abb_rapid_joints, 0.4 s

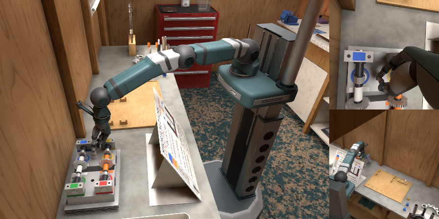R joints -11 78 33 63 150, 790 144 131, 53 41 -75, -55 -51 -66, 2, tips 6 35 123, 19 59 125, 7 45 62. Torso joints 759. Base. Camera 735 914 846, -24 -78 -58, -96 29 2
MoveAbsJ [-10.9,78.1,33.1,63.3,150.1], vmax, fine, tool0;
g_MoveTo 1.9;
Set_thumb [5.5,34.8,123.2];
Set_index [19.1,58.8,125.0];
Set_middle [6.6,44.6,62.5];
Set_torso [758.7];
Set_base [0.0,0.0,0.0];

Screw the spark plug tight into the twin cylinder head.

MoveAbsJ [-12.4,77.7,34.2,62.9,165.6], vmax, fine, tool0;
g_MoveTo 3.7;
Set_thumb [6.5,31.6,123.7];
Set_index [18.7,60.9,124.9];
Set_middle [6.6,44.6,62.4];
Set_base [0.1,0.0,0.0];
